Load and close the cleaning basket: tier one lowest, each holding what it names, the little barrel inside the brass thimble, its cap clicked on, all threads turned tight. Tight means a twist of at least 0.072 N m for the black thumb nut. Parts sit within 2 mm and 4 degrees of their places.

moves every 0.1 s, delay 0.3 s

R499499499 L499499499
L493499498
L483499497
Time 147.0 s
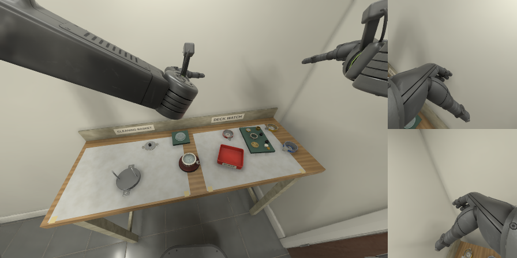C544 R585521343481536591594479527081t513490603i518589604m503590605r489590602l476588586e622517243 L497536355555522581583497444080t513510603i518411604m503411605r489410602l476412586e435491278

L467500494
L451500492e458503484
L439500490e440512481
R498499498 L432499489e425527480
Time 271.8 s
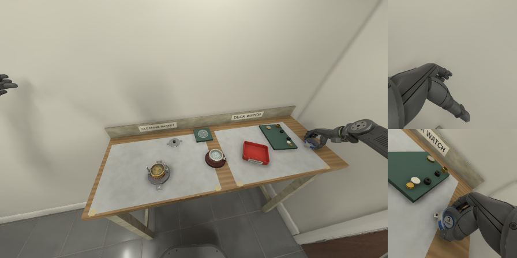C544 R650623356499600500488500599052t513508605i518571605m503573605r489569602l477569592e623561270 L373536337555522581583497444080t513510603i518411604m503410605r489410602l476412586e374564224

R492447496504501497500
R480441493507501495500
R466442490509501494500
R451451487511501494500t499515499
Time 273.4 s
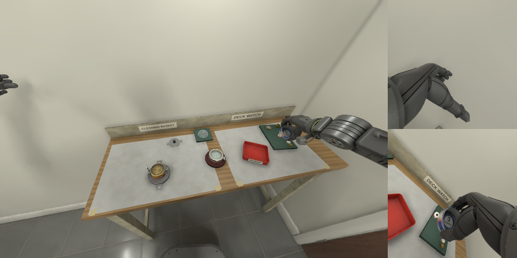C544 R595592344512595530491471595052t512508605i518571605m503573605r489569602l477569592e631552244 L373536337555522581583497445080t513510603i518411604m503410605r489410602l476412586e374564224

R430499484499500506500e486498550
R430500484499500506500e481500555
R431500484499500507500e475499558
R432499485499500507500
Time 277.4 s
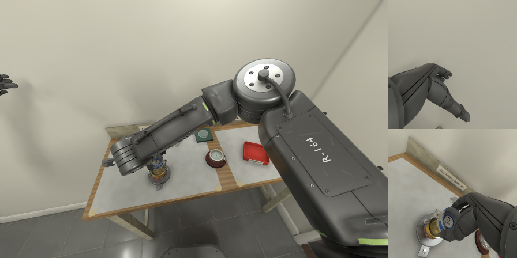C544 R465602316500600500502500600052t512508605i517571605m504573606r490569602l477569592e534528306 L373536337555522581583497444080t513510603i518411604m503410605r489410602l476412586e374564224

R501506499
R501505499
R501505499
R502506499
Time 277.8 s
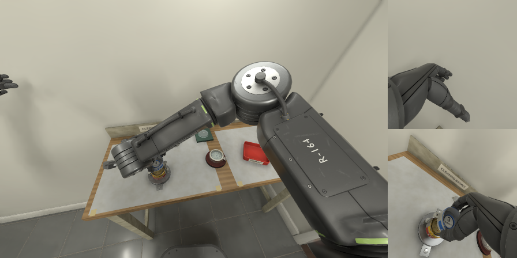C544 R465604316500600500501500600052t512508605i517571605m504573606r490569602l477569592e533530307 L373536337555522581583497444080t513510603i518411604m503410605r489410602l476412586e374564224

R502506500
R502506500e500509502
R501505499
R501506499
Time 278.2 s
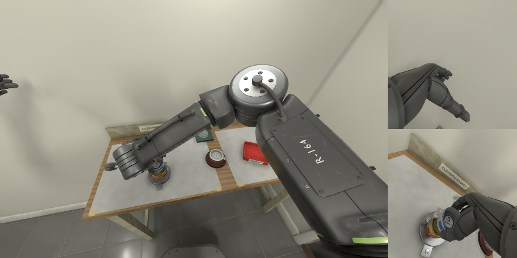C544 R465606316500600500501500600052t512508605i517571605m504573606r490569602l477569592e533531307 L373536337555522581583497444080t513510603i518411604m503410605r489410602l476412586e374564224

R501506499
R501506499t501515499m500494499r499498499
R501506499
R501505499
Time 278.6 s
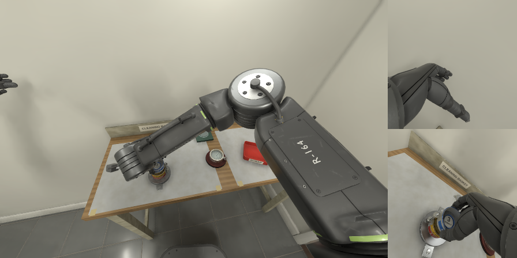C544 R465608316500600500501500600052t512508605i517571605m504573606r490569602l477569592e533533307 L373536337555522581583497444080t513510603i518411604m503410605r489410602l476412586e374564224

R501506499
R501506499
R501506499
R501505499
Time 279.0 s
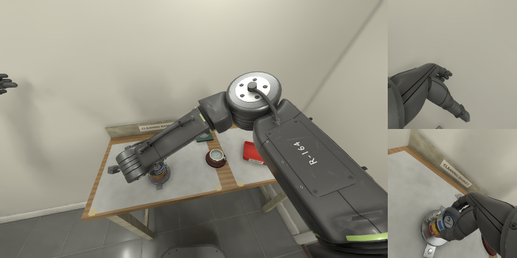C544 R465610316500600500501500600052t513508605i517571605m504573605r489568601l477569592e532534308 L373536337555522581583497444080t513510603i518411604m503410605r489410602l476412586e374564224

R501504499e500508502
Re501507502
R501501499
hold
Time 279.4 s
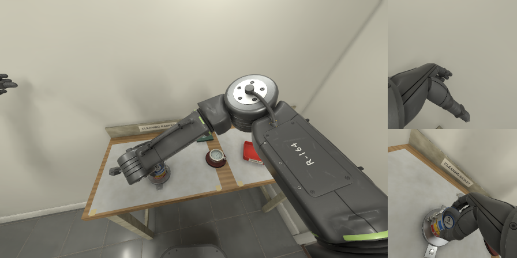C544 R465612316500600500501500600052t513508605i517571605m504573605r489568601l477569592e532536308 L373536337555522581583497444080t513510603i518411604m503410605r489410602l476412586e374564224

hold
Rt500508500i500496500m500497500
Rt500501500i500499500m500499500r500499500
Rt500499500i500501500m500501500r500501500l500501500
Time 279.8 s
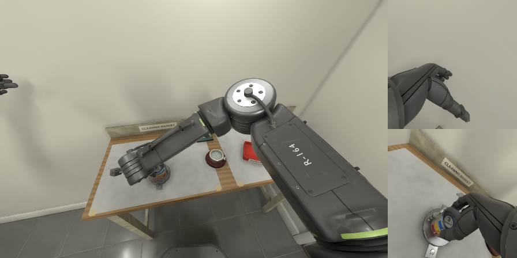C544 R465613316500600500501500600052t513508605i517571605m504573605r489568601l477569592e532538308 L373536337555522581583497444080t513510603i518411604m503410605r489410602l476412586e374564224

Rt500499500i500502500m500502500r500502500l500502500
Rt500499500i500503500m500503500r500503500l500503500
Rt500498500i500503500m500503500r500504500l500503500
Rt500492500i500507500m500507500r500511500l500507499
Rt500493500m500505500l500507498
Rr501508500
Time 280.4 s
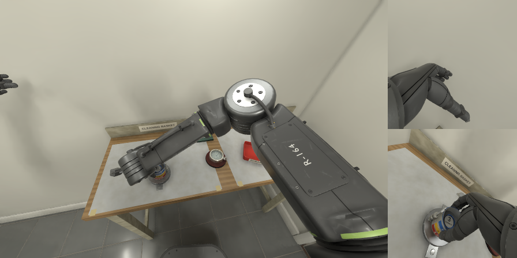C544 R465613316500600500501500600057t513505605i517574605m504575605r488570601l477571592e532538308 L373536337555522581583497444080t513510603i518411604m503410605r489410602l476412586e374564224

Rl500504498
Rl500504499
hold
hold
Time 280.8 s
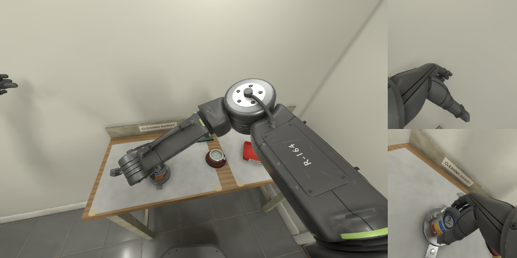C544 R465613316500600500501500600069t513498605i517580605m504581605r489581602l477578590e532538308 L373536337555522581583497444080t513510603i518411604m503410605r489410602l476412586e374564224

R501490499e499492498
R502479499e503483497
R507463501502501502500e511471496
R516453504504502504500e520464495
R532455511507503507500e538462497
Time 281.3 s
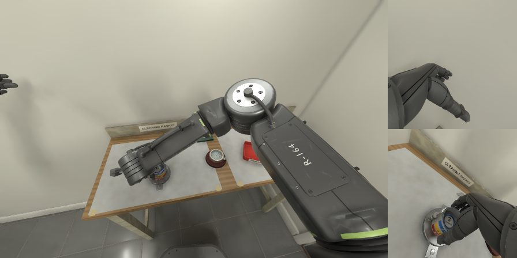C544 R465613316500600500501500600070t513498605i517580605m504581605r489581602l477582589e532537308 L373536337555522581583497444080t513510603i518411604m503410605r489410602l476412586e374564224

R549466517510504509500e546457493
R561478522514505511500e548456488
R566487524516506511500e548465487
R568493524518507510500e548481491
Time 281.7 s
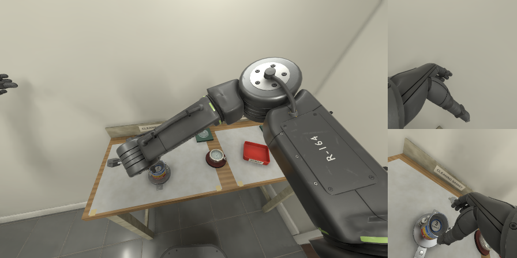C544 R469600318496600504503496600070t513498605i517580605m504581605r489581602l477582589e539526307 L373536337555522581583497444080t513510603i518411604m503410605r489410602l476412586e375564224

R568497523519508509500e546494495
R568500523519508507500r500500501e537493493
R567501523519509505500e531495493
R566501524518509502500e524493492
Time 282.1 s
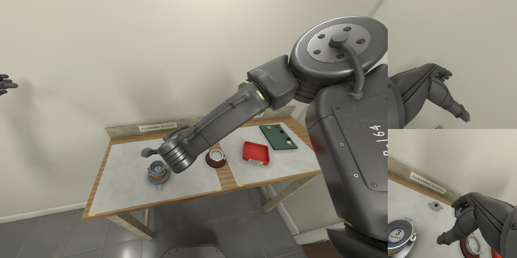C544 R489594326484596522511480597070t513498605i517580605m504581605r489581602l477582589e555514304 L373536337555522581583497444080t513510603i518411604m503410605r489410602l476412586e374564224

R566501525516510500500e517491491
R566501526511510498500e526495490
R566500526507511496500e546509491
R567500527503511495500e564523488
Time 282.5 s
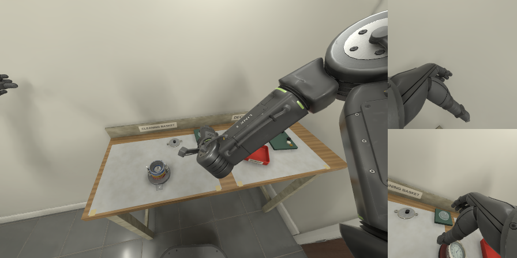C544 R510593335481588543522461589070t513498605i517580605m504581605r489581602l477582589e568512301 L373536337555522581583497444080t513510603i518411604m503410605r489410602l476412586e374564224

R567500527502511494500e570531485
R567500527502511494500e565531480
R566500526502510495500e558531476
R566500526502510495500e554533473
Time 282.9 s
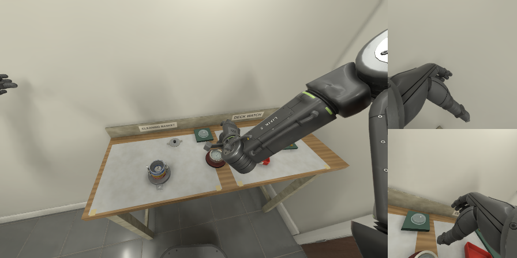C544 R532593344488584554530451582070t513498605i517580605m504581605r489581603l477582589e582514298 L373536337555522581583497444080t513510603i518411604m503410605r489410602l476412586e374564224

R566500526501510496500e550536470
R566500526500510496500e546539469
R566500527498510497500e538537470
R567499527494509498500e530531472
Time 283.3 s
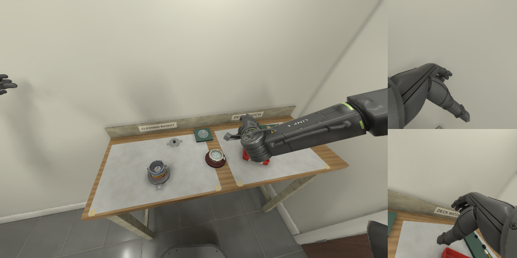C544 R554593354500583556536448577070t513498605i517580605m504581605r489581603l477582589e602524290 L373536337555522581583497444080t513510603i518411604m503410605r489410602l476412586e374564224

R567500528489509500500e522525477
R566501528485508502500e515522484
R566504529482508503500e508519493
R565508529480507505500e500511503
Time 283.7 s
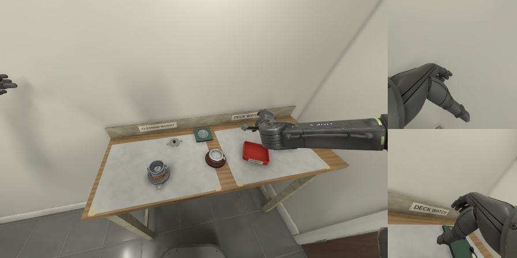C544 R576594363509584553543449574070t513498605i517580605m504581605r489581603l477582589e616536280 L373536337555522581583497444080t513510603i518411604m503410605r489410602l476412586e374564224

R565513529479507506500e491503515
R562518528479507507500e484499523
R559523528480506508500e477503532
R553527525483505508500e473509536
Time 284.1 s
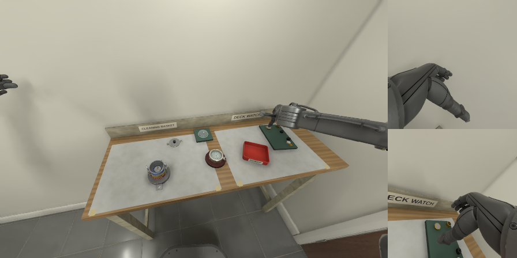C544 R599596372511593534551465579070t513498605i517580605m504581605r489581603l477582589e620543276 L373536337555522581583497444080t513510603i518411604m503410605r489410602l476412586e374564224

R546529522486505507500e469517538
R533525516491504505500e473521532
R521519511494502503500e477519524
R509511506
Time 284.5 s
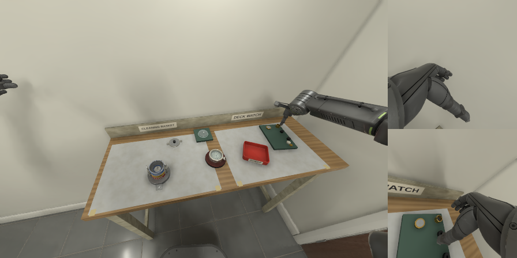C544 R619604381504599510559490580070t513498605i517580605m504581605r489581603l477582589e614544284 L373536337555522581583497445080t513510603i518411604m503410605r489410602l476412586e374564224

hold
hold
hold
hold
